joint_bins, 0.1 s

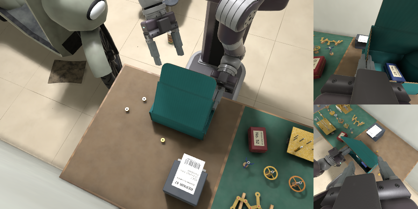R joints -2 17 13 124 -76 -29 27, 472 -71 291, 48 49 -73, 81 -57 14, 70. L joints -21 72 23 108 19 -103 6, 497 100 110, 99 -3 -16, -3 -100 -2, 6. Torso joints 785. Base. Camera 879 135 926, -35 -25 -91, -41 91 -9

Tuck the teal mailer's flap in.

124 143 112 112 75 118 171 190 128 128 128 128 128 128 128 0 128 128 128 128
